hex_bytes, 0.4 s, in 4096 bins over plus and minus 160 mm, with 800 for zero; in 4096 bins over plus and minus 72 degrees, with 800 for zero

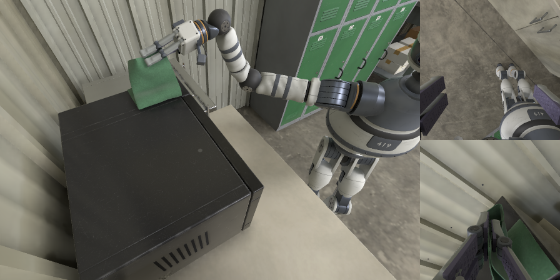R -176 301 542, -85 17 -50, -19 78 60, 2. L 750 390 163, 0 100 0, -96 0 28, 120. Camera 662, -2 77 63, 100 3 0

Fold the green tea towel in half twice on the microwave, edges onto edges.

70A5397BC8117FD482FFF800800800800800800000
